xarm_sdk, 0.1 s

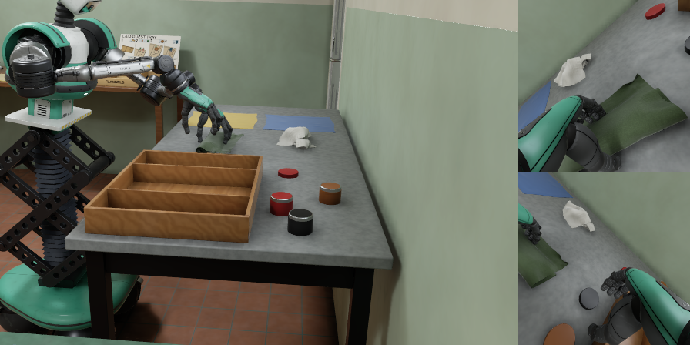R 563 -269 953, 0 5 -100, 96 27 1, 60, tips 15 9 124, 21 84 125, 4 84 125, -13 85 121, -28 87 110. L 561 -19 856, 0 -1 -100, -100 -4 1, 72, tips 15 -3 125, 21 -90 126, 4 -90 125, -13 -91 122, -28 -92 108. Base. Camera 841 -1762 1325, -6 95 -32, 100 8 3
right.set_servo_cartesian([563.4, -269.1, 952.6, 179.1, -3.0, 105.6])
right.set_gripper_position(533)
right.move_thumb(14.9, 9.1, 124.0)
right.move_index(21.3, 84.4, 125.5)
right.move_middle(3.9, 84.2, 125.4)
right.move_ring(-12.9, 84.7, 121.4)
right.move_little(-27.7, 86.5, 109.6)
left.set_servo_cartesian([561.1, -19.2, 856.1, 179.7, -0.5, -87.8])
left.set_gripper_position(639)
left.move_thumb(15.0, -2.9, 124.7)
left.move_index(20.7, -90.4, 125.7)
left.move_middle(4.1, -89.7, 125.3)
left.move_ring(-12.5, -90.8, 121.8)
left.move_little(-27.7, -92.1, 108.2)
base.move(0.0, 0.0, 0.0)

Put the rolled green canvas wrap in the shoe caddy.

right.move_thumb(14.9, 9.2, 124.0)
right.move_index(21.2, 84.6, 125.5)
right.move_middle(3.9, 84.1, 125.4)
right.move_ring(-12.9, 84.6, 121.4)
right.move_little(-27.5, 85.9, 109.4)
left.set_servo_cartesian([561.2, -19.2, 856.2, 179.7, -0.5, -87.8])
left.set_gripper_position(590)
left.move_thumb(15.0, -5.8, 124.7)
left.move_index(20.7, -87.6, 125.7)
left.move_middle(4.1, -84.9, 125.3)
left.move_ring(-12.6, -85.9, 121.8)
left.move_little(-27.7, -87.3, 109.1)
base.move(0.0, 0.1, 0.0)
